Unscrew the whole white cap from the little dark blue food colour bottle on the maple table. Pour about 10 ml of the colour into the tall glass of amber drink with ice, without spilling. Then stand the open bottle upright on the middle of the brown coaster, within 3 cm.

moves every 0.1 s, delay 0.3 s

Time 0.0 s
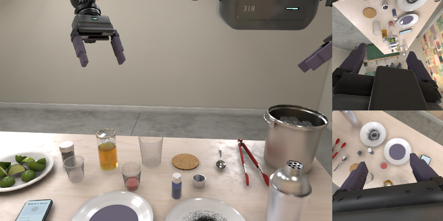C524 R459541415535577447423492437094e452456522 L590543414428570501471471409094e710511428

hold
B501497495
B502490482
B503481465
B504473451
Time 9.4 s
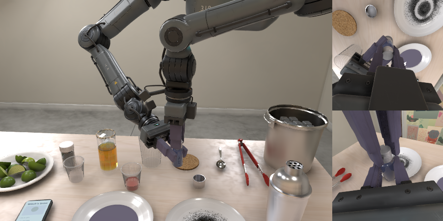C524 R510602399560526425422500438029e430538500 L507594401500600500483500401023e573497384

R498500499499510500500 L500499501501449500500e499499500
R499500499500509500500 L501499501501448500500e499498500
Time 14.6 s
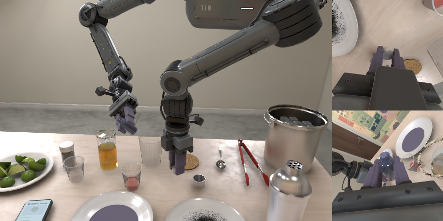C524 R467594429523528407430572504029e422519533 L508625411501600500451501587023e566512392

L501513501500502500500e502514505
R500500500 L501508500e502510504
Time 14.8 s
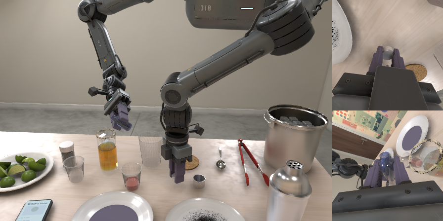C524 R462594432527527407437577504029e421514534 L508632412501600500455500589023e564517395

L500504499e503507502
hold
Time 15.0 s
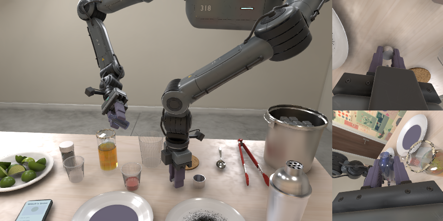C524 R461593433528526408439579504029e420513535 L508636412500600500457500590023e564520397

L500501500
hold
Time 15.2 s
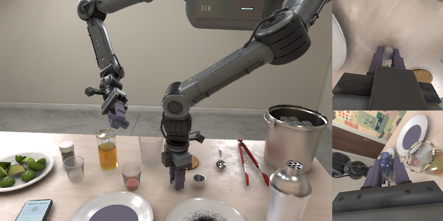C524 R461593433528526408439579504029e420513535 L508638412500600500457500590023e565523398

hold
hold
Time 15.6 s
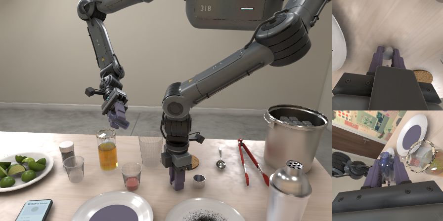C524 R461593433528526408439579504029e420513535 L508638412500600500457500590023e565523398

hold
hold
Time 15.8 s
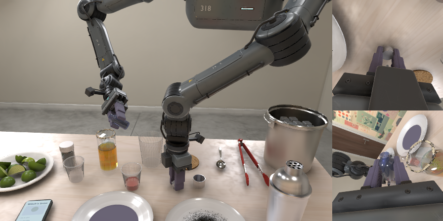C524 R461593433528526408439579504029e420513535 L508638412500600500457500590023e565523398

R498501500502502492500 L500500500500500500525
R496503499504504485500
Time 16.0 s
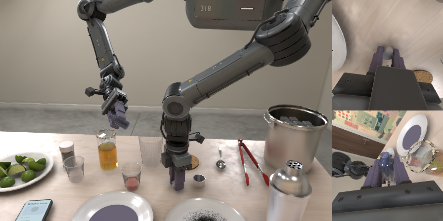C524 R461593433528526408439579504029e420513535 L508638412500600500457500590023e565523398

R496502498505505483500
R496500498506505482500
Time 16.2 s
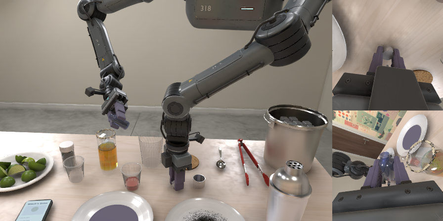C524 R461593433528526408440580504029e420513535 L508638412500600500457500590023e565523398

R497501499506505482500
R498501500505505483500
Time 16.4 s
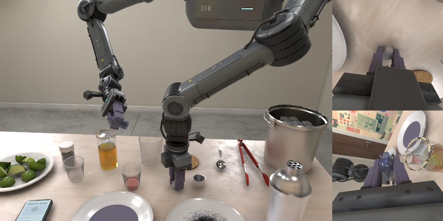C524 R460594433528526407452587509029e421513535 L508638412500600500457500590023e565523398

R500501499504505484500 L500494500
R500500499504504485500 L500486500
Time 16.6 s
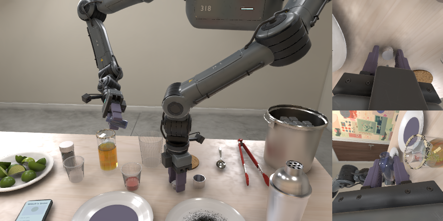C524 R459594432528526408465592515029e421513535 L508638412500600500457500590046e565523398

R499499499504503488500 L500478500
R499499499503502492500 L500472500
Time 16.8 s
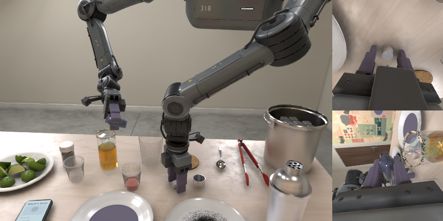C524 R459594432528526408478595520029e421513535 L508638412500600500457500590048e565523398

R500500499501502495500 L502467498499500502500
R500500500501502496500 L505465496498500504500e515478481
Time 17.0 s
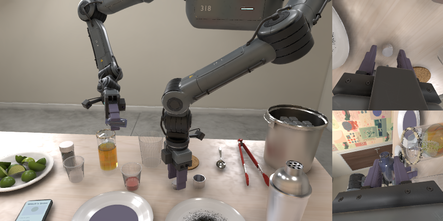C524 R459594432528526408489597523029e421514535 L508634412500600500457500590048e566522397

R500500500501501497500 L508465495497500506500e520477480
R499499500501500498500 L509467495497500508500e525479480
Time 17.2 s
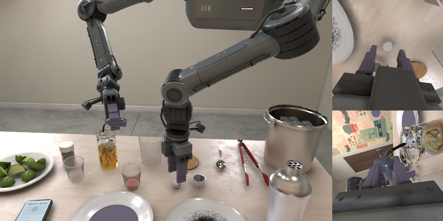C524 R459594432528526408494597525029e421513535 L508627412499600500457500590048e567519394

R500500499501501497500 L510470494496500509500
R500500499500501497500 L511472493496500509500
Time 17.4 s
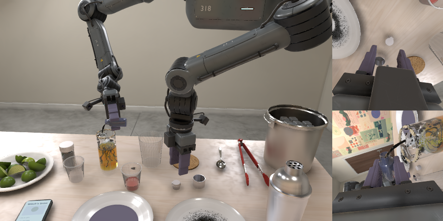C524 R459594432528526407498596526029e421514535 L509619411495600497457500590048e571514390

R500499500500501498500 L511473493496500509500
R500500500500500500500 L511474493496500509500
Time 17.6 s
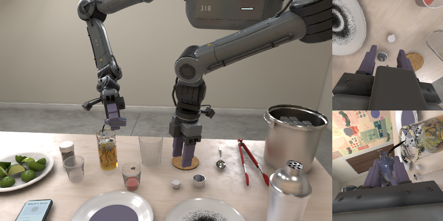C524 R458594432528526408499596527029e421513535 L512611409489599494457500590048e576509385

R500501501498498507500 L510473494496500509500
R501501501496496514500 L510473493496500509500
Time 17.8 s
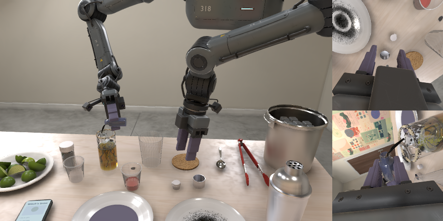C524 R459594432528526407502596527029e421514535 L514605408482598491457500590048e583505382

R501500501495495517500 L509477494496500508500e526487493
R501500501495495518500 L508481495497500507500e522489496
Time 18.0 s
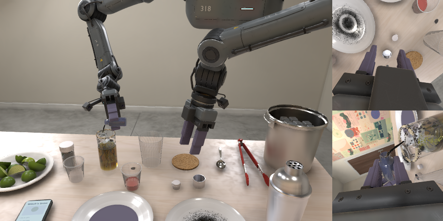C524 R459594432528526407500596527029e421513535 L516599406475596488457500590048e590502379

R500500501495495518500 L506486496498500505500e518493497
R501500501495495517500 L504490497498500503500e511494497
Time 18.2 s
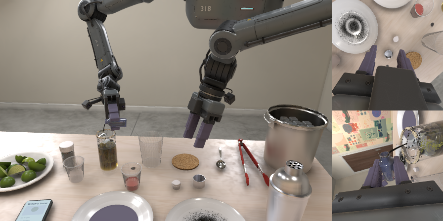C524 R459594432528526407487596523029e421514535 L519593405468594485457500590048e597500377

R502499502495495517500
R506499502495495517500 L500499500
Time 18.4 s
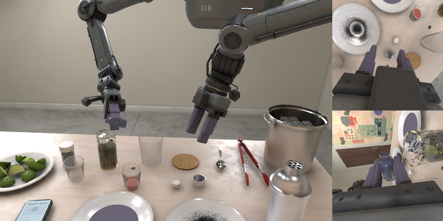C524 R459594432528526408473594518029e421513535 L520589404464592483457500590048e602497376

R517494503495496517500
R528488504495496516500
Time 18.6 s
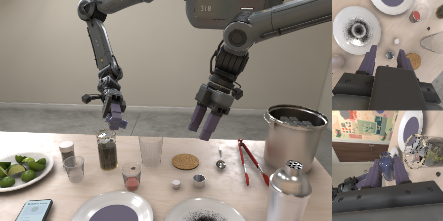C524 R459594433528526408460591513029e421513535 L521587403462591481457500590048e604496376

R532490505496496515500
R531494505495495516500
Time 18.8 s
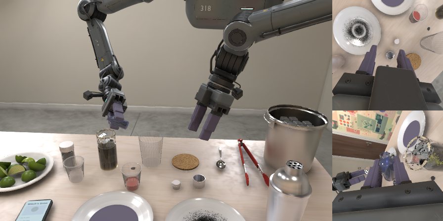C524 R461594433528526408448585508029e421513535 L521587403462591481457500590048e604495376

R532499505495495516500
R533503505495495515500
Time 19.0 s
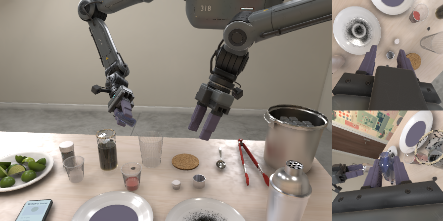C524 R468591434527526407437578503029e421513536 L521587403462591481457500590048e604495376

R532506504495495515500e506519494
R532508504496495516500
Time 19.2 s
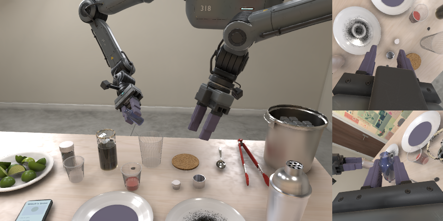C524 R475590435528526407428569498029e421514536 L521587403462591481457500590048e604495376

R532509504495496516500
R533511505495496516500
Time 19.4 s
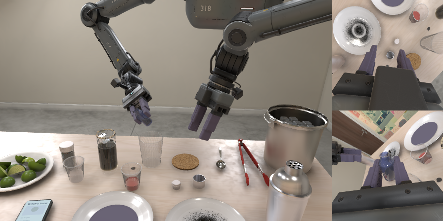C524 R482591437528526407421560493029e423518536 L521587403462591481457500590048e604495376

R532512505496496516500
R531513505496495516500
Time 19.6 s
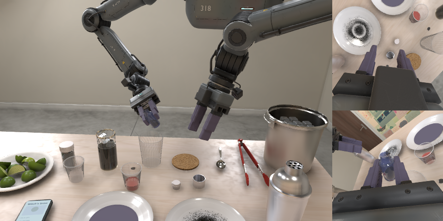C524 R489593437528526408414550488029e424523534 L521587403462591481457500590048e604495376

R532515505495495516500
R532518505495496516500
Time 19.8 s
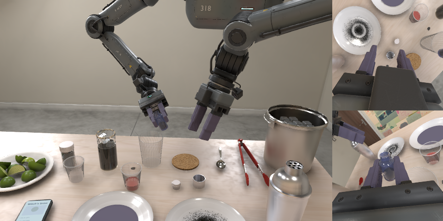C524 R497595439528526407409538483029e427529534 L521587403462591481457500590048e604495376

R531526504496496515500
R528534504497496514500
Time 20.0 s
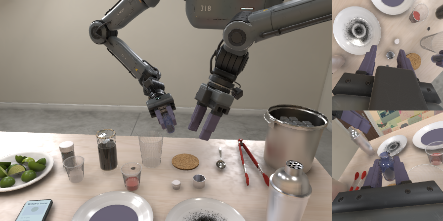C524 R504599440528526408406526479029e431534533 L521587403462591481457500590048e604495376

R519539503498497510500
R510541502499499505500
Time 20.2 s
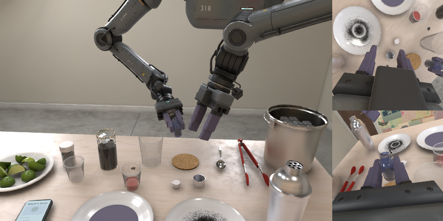C524 R511603441528526407404513475029e436540533 L521587403462591481457500590048e604495376

R503535501
R501528500
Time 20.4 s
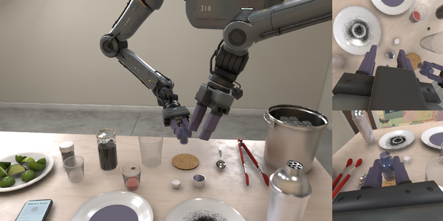C524 R517611442528526408404503472029e441547531 L521587403462591481457500590048e604495376

R499521500
R499514500
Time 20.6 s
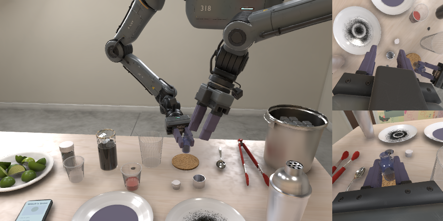C524 R518620442528526407404500472029e447552530 L521587403462591481457500590048e604495376

R500507500
R500504500
